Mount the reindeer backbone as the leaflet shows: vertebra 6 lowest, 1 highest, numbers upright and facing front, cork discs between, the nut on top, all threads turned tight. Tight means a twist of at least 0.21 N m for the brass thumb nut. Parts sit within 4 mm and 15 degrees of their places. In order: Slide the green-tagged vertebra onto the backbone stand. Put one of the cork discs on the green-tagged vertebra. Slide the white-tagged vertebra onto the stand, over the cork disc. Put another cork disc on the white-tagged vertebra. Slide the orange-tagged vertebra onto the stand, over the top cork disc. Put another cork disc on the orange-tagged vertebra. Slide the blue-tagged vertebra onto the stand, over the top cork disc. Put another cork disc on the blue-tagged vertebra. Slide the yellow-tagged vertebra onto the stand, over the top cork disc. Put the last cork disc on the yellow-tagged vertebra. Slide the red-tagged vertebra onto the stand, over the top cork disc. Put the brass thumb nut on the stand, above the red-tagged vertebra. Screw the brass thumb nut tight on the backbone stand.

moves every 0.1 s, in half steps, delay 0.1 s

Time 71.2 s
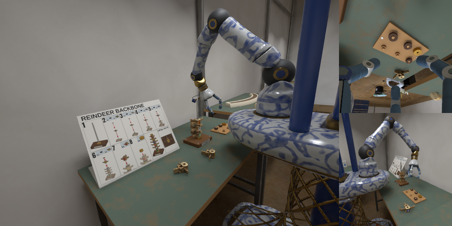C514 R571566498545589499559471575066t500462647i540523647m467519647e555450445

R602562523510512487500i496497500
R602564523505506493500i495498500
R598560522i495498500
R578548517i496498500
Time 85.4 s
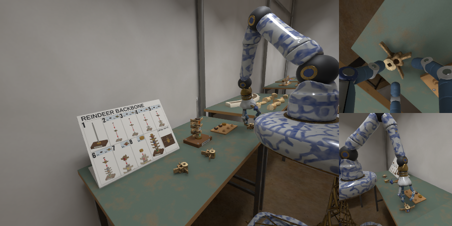C514 R622582493524596516413514548046t500473647i534520647m477514647e606448450

hold
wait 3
R498518498
R496534497
R498534500
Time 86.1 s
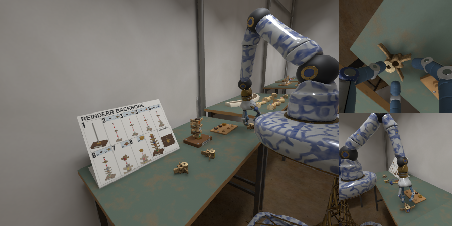C514 R621586493524596516413514548046t500473647i534520647m477513647e603451452

R500526500
R500522500
R500522500
R500522498
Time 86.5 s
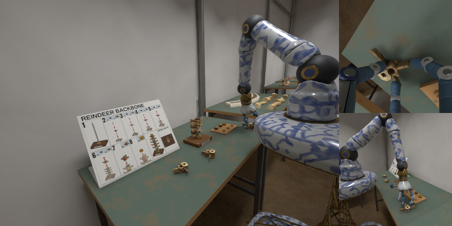C514 R621592493524596516413514548046t500473647i534520647m477513647e600456455

R500518500
R502510502
R504502503
hold
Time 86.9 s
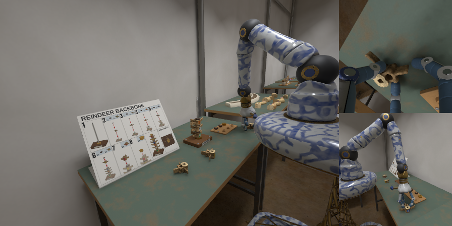C514 R622594493524596516413514548046t500473646i534520647m477513647e599458456

R502498500
hold
hold
Rt500508500m508495500
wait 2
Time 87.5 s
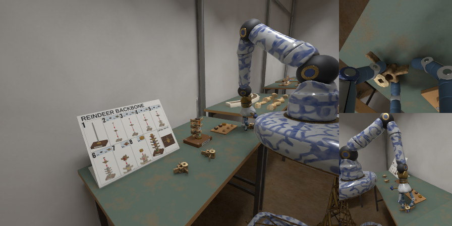C514 R622594493524596516413514548041t500477647i534520647m480512647e599458456

Rt500505500m506496499
Rt500506499m508493497
Rt500508498m511491495
Rt500509497m512489494
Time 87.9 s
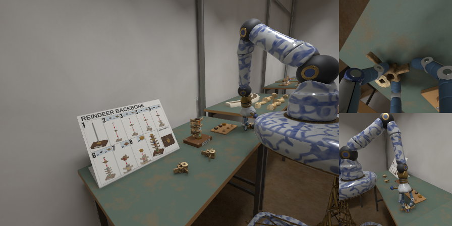C514 R622594493524596516413514548038t500479648i534520647m483511648e599458456

Rt500510495m511488493
Rt500511494m510486493
hold
hold
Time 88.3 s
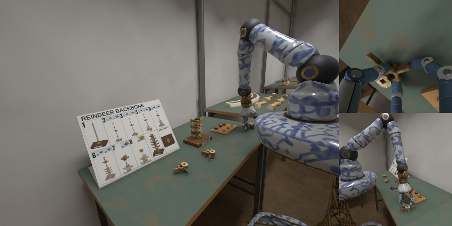C514 R622594493524596516413514548036t500480647i534520647m484512648e599458456

hold
R498474500
R490444500500504500500
R462424496500516500500
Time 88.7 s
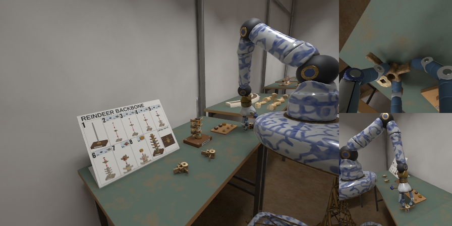C514 R621590493524596516413514548036t500480646i534520647m484512648e602453453

R435416491500528500500
R419414489500536502500
R414416490500542502500
R414418490500548502500
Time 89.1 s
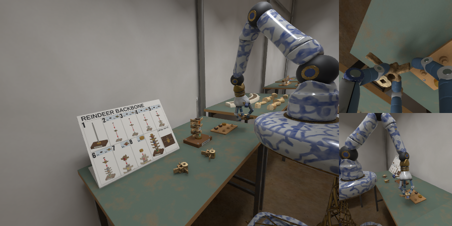C514 R607572491526596511426513566036t500480646i534520647m484512648e603442441

R414420490500552502500
R414422490502554502500
R416422490502556500500
R416422490500556500500
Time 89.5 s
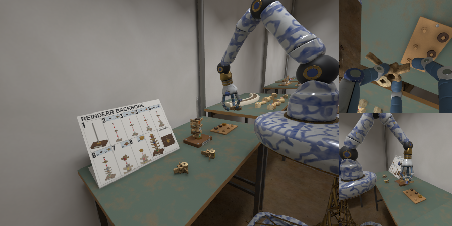C514 R589554489527596501456511589036t500480646i534520647m484512648e599439434

R416422490500554502500
R416424490502554502500
R413426486502552500500
R406432478502548500500
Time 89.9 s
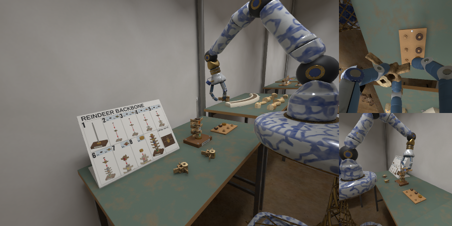C514 R571537486524597492495510599036t500480646i534520647m484512648e595440431

R402438470502544500500
R397448461500538500500
R394456454500530500500
R391468446500516500500
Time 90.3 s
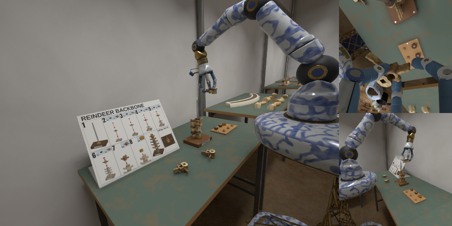C514 R549524478521597485526509596036t500480646i534520647m484512648e587443429

R398478443
R417488450
R445494465
R472498483
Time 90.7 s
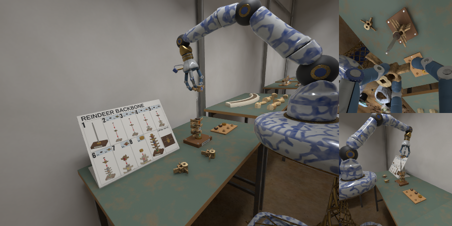C514 R529520467521597484530509595036t500480646i534520647m484512648e579448427

hold
R500500500
hold
R502500500
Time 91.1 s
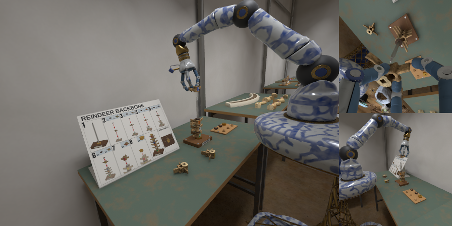C514 R527520465520597484530509595036t500480646i534520647m484512648e578449427

R502512498498500498500
R502524498499500494500
R500530498
R500528500500500498500
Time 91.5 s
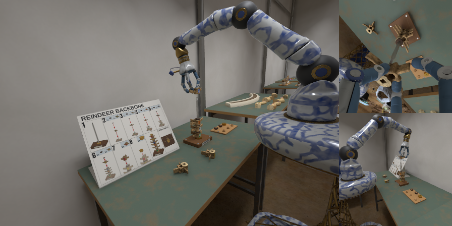C514 R527524465523596484530509595036t500480646i534520647m484512648e577450427

R502526500
R500526500
R500524500
R500522500
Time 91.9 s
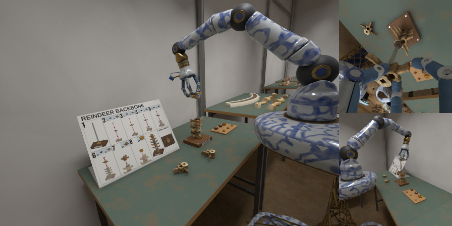C514 R527530465524596484530509595036t500480646i534520647m484512648e576451427

R500522500
R500524500
R500530500
R500540500
